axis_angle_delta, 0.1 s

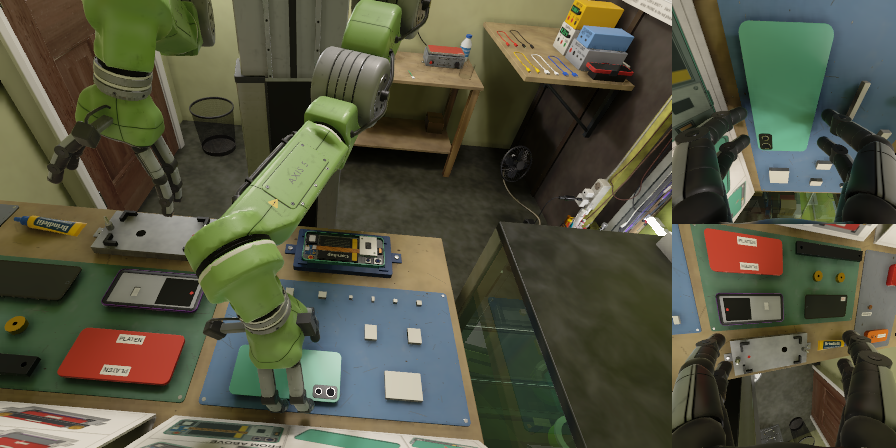R 355 -277 202, 6 -33 -94, -19 -93 31, 126, tips 18 -74 147, 18 74 147, -18 74 147, -18 -74 147. L 576 -35 26, 5 24 -97, -98 19 -1, 83, tips 19 50 147, 18 -49 147, -18 -49 147, -18 49 146. Base. Camera 797 -47 550, -69 15 -71, 14 99 7

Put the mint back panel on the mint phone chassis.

right position: 0.0 0.0 0.0; rotation: -0.40 -0.91 0.01 0.1; thumb: 0.0 0.0 0.0; index: 0.0 0.0 0.0; middle: 0.0 0.0 0.0; ring: 0.0 0.0 0.0
left position: 0.0 0.0 0.0; gripper: 6.7; thumb: 0.0 -1.0 0.0; index: 0.0 1.0 0.0; middle: 0.0 1.0 0.0; ring: 0.0 -1.1 0.1
base: 0.0 0.0 0.0
